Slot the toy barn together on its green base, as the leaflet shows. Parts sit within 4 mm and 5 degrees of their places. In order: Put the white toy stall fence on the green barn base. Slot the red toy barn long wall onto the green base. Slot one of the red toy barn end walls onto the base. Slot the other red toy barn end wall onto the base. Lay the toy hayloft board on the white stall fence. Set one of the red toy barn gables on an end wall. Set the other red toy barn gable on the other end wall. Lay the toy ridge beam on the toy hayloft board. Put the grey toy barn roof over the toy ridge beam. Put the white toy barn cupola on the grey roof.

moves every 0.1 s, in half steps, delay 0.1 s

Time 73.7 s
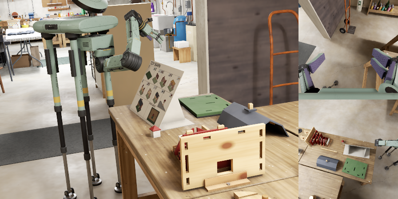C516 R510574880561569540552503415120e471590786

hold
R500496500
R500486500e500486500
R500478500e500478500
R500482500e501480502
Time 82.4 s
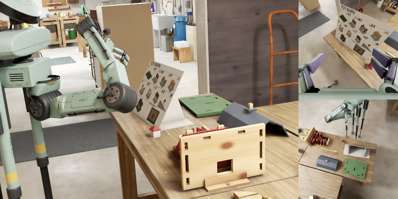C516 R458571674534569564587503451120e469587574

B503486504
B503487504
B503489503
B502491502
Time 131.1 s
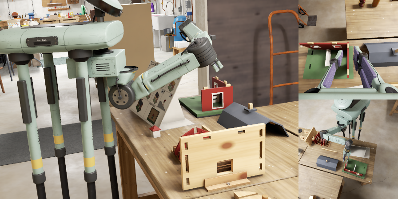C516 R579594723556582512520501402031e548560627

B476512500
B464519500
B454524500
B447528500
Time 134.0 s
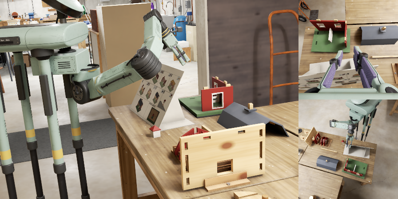C516 R537579706554583513522500402031e492567617

R505498384497500503500e421506418
R505506384497500503500e422514424
R504514388499500503500e432532435
R506524387499500503500e423526438
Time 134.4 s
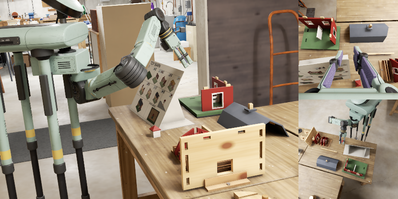C516 R537578678552585512523500403031e473573597

R504530388499498503500e421528444
R502530389499498503500e434542453
R505530390499500503500
R507532389499500503500
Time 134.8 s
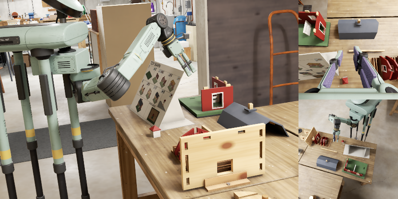C516 R538584654550585513524500403031e458582586

R505532390499500503500
R502532389499500503500
R502534389497500503500
R505532390
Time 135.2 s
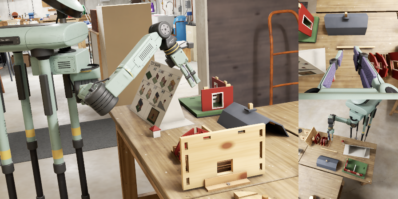C516 R539591631549586513524501403031e447592581

R505532390499500503500
R504532388499500503500
R505532390e475528493
R504532388499500503500e479526496
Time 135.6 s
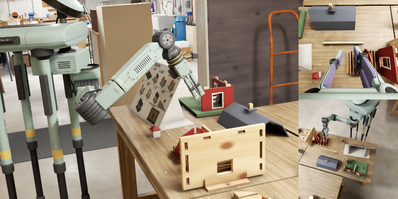C516 R540598607547587513525500403031e440599579

R503532391e488520498
R503532391497500503500
R505532390
R505534390498500501500
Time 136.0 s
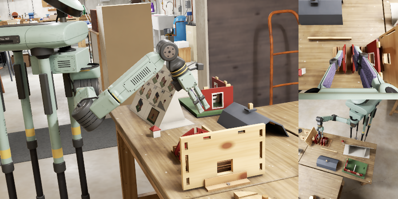C516 R540604587545588513526501403031e438602579

R505530395498500501500
R504524408
R504518429496500502500
R504514451
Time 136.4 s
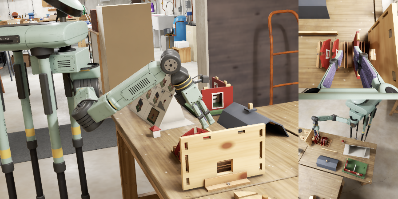C516 R541611563544589513526501404031e439601579

R504506477
R501500493
hold
hold
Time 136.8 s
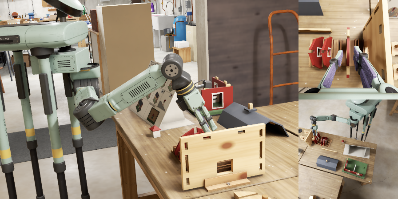C516 R541613558544589512526500404031e440601579

hold
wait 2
R502498499
hold
hold
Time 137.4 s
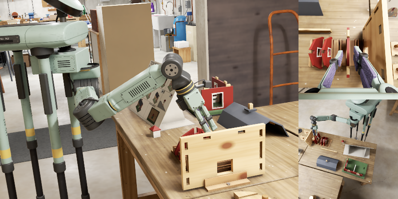C516 R541612558544589511526499403031e440601579

hold
R505518502
R508538503
R510552504
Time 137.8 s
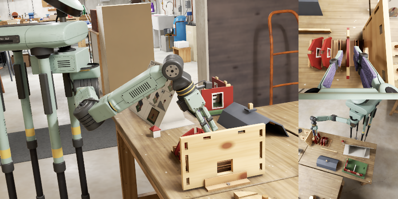C516 R542616559544589511526499403031e440603579

R512552502
R512544502
R508536503
R505520502
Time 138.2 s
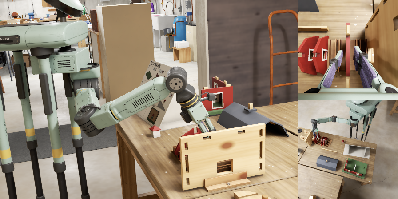C516 R544625559544589512526500403031e440607580

hold
hold
R497500499500500500470
hold
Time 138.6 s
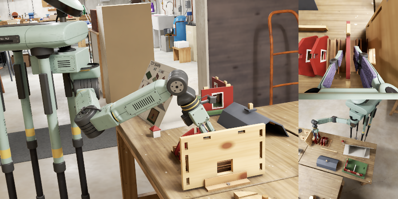C516 R545626559544589511526499403030e440609580

R500500500
hold
hold
hold
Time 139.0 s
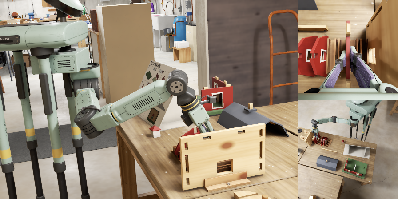C516 R545626559544589511526500403009e440609580

hold
hold
hold
hold
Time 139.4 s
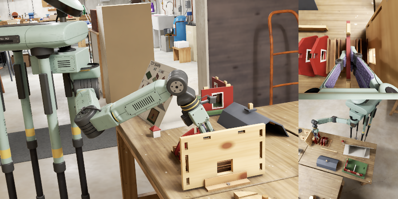C516 R545626559544589511526500403008e440609580

R500476500
R501450502
R503424512
R506412526
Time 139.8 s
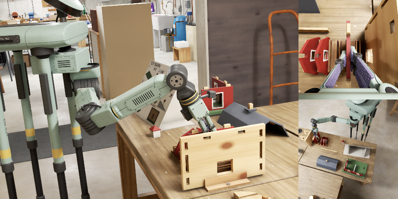C516 R545618560544589512526500403008e441603580

R511410549
R517420569
R522430586
R523440594e530474510
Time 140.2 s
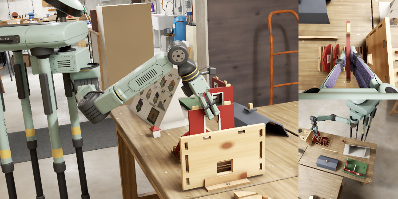C516 R548602571544589511526499403008e445595580

R525454598
R528464605
R529476609502502499500
R527488610
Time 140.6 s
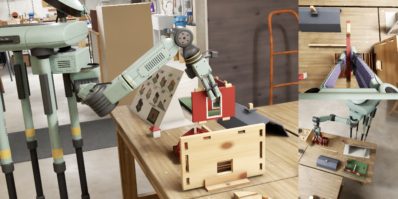C516 R554592595544589511525499403008e453589583

R528490612
R528490612
R526492608
R527492610e554488528
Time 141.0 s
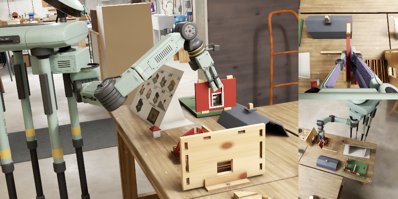C516 R559591616544589511525500403008e459587586

R528490612500500500500
R528490612
R528490612
R528490612
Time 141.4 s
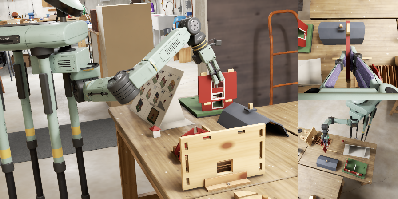C516 R565589639544589511525499403008e471582592

R526490612502502499500
R524490613
R522492612
R517494612e553482561
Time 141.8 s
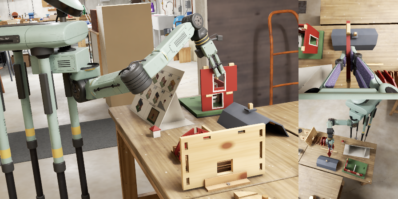C516 R571587663544589511523500403008e483576603

R513494613e552484565
R510496615
R505496613
R501498614
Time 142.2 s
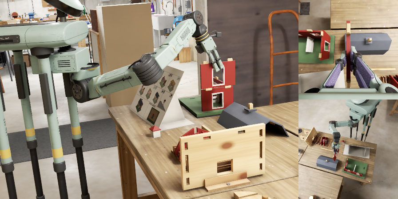C516 R574586687544589511524500403008e494572617

R496500614500502500500
R492502618
R489502612
R488502615e527492582
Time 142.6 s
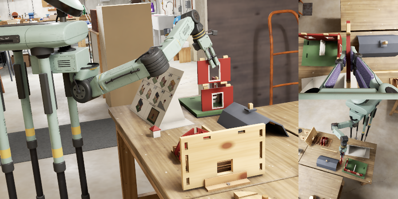C516 R573587714544589510523500403008e503567637

R487504613e524494585
R487502611e518492588
R485502612501502497500e515494591
R486502614e511494597
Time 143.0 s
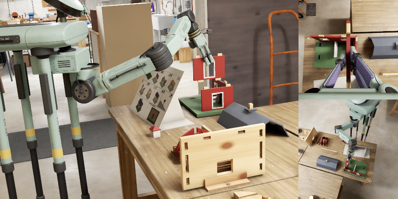C516 R571587735544589510522500403008e507566651

R488504615
R487504613
R487502611502500499500
R486502614
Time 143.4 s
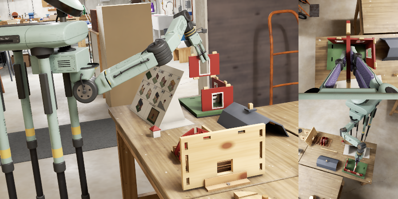C516 R568588763544589509521500402008e507564679

R487504613
R487508613
R489520601
R491538584501502497500
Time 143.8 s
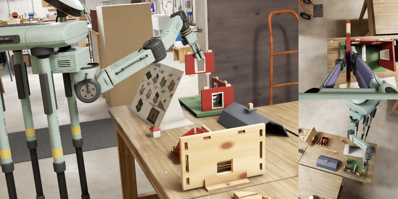C516 R565591786544589510521500402008e501566704

R494560550
R499576520
R504570500
R501550497
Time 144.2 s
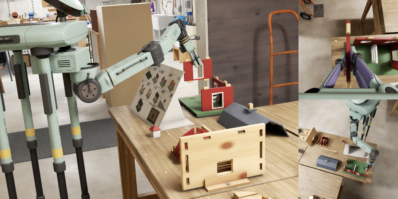C516 R565604793545589509520500402008e502572707

R499524498
hold
hold
R500500500
hold
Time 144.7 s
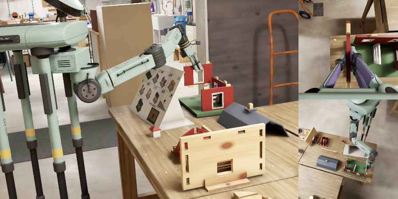C516 R565608793545589510520500402008e503574706

Re496490502
Re493476499
Re490468497
Re488464498
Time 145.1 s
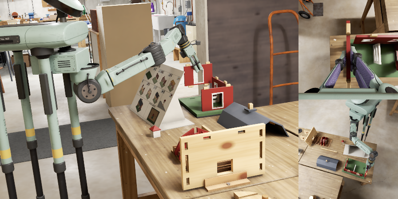C516 R565608793545589509520500402008e502570706

Re487466501
hold
hold
hold
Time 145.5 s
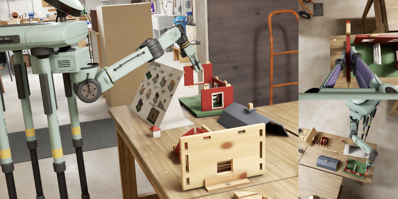C516 R565608793545589510520500402008e500565705

R501516497498500501500
R500534494
R503550486
R504552479
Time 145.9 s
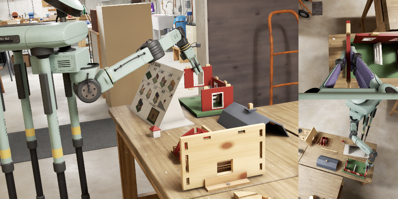C516 R565612792545589509520499402008e501567705

R504546477
R501530482
R501514491
R500504496
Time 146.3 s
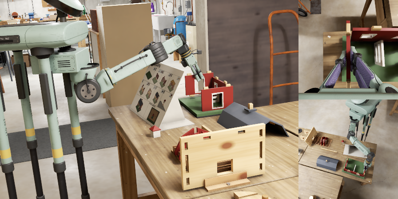C516 R566621788545589509520500402008e504569698

hold
R500498500
R500498500
R501502497
R502506495
R502510495
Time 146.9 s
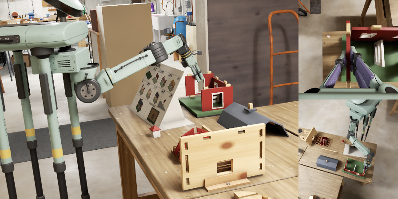C516 R566621787544589509520500402008e504569698

R501510497
R501510497
R499510498
R500510500
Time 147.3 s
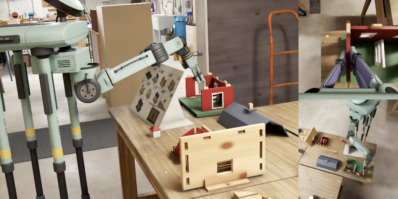C516 R566623787544589509520500402008e505570697

R500512500
R500512500
R500510500
hold
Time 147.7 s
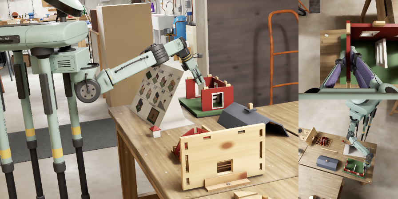C516 R566626787544589509520500402008e505571697

hold
R502504499498502501522
hold
hold
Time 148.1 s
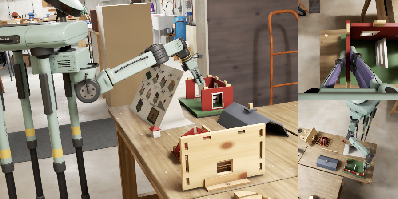C516 R566626787544589508520499402013e505571698

hold
R498498501
hold
hold
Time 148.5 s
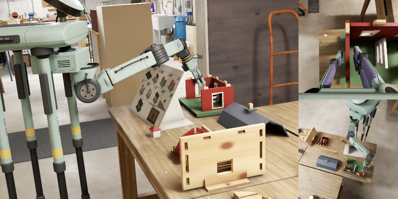C516 R566626787544589508520499402031e505571698

hold
hold
hold
hold
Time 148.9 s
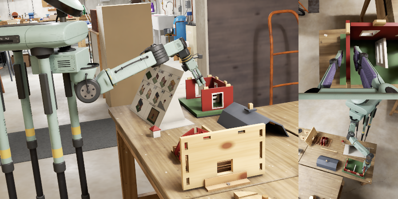C516 R566626787544589508520499402031e505571698

hold
R495478498
R488454498500498500500
R483434496
R482426492503498501540e495472487
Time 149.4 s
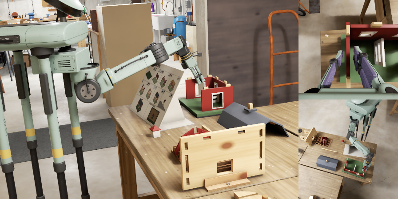C516 R564620786544589508520499402031e504567697

R484432481505498502540e504484468
R490448465508498503540e515498446
R495466444516498507540e524502415
R498478425521498509540
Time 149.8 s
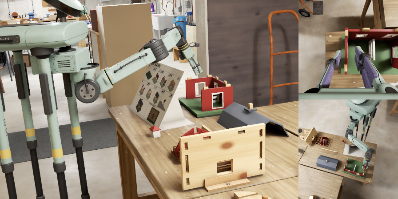C516 R561608783543589512522503402043e505565690

R499482408526496511540
R497482398529496512540
R497484396529496512540
R497484408526496511540
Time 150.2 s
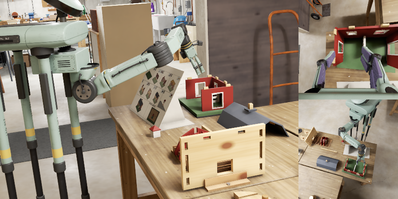C516 R561603762536588531523524406083e508567655

R499488427519496510500
R499492449514498507500
R499498477
hold
